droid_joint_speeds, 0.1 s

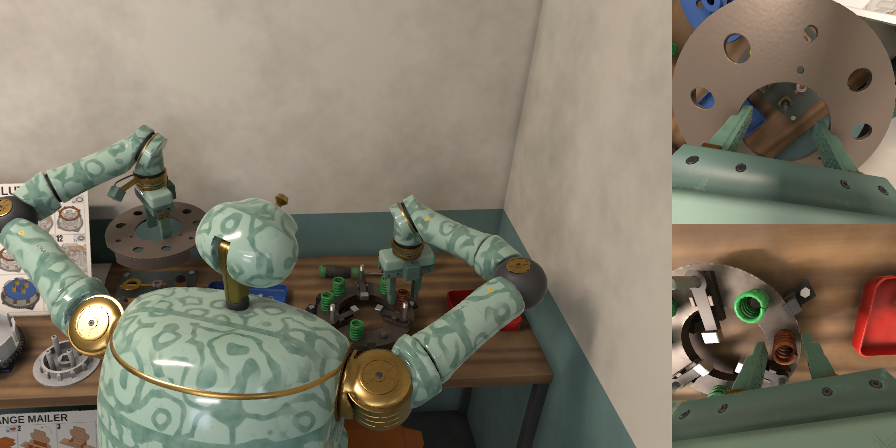R joints 127 43 -106 102 -108 103 -6, 544 -209 76, 0 0 -100, 51 -86 0, 44. L joints 146 65 -105 109 -116 131 -43, 472 338 188, 0 0 -100, 64 77 0, 77. Torso joints 170. Base. Camera -564 -351 991, 81 22 -55, 27 -96 2

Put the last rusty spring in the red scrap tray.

[-0.01, 0.00, 0.00, -0.01, 0.00, -0.01, 0.00, 0.60, -0.01, -0.01, 0.00, -0.01, 0.00, -0.01, 0.00, 0.00, 0.000, 0.000, 0.000, 0.00]
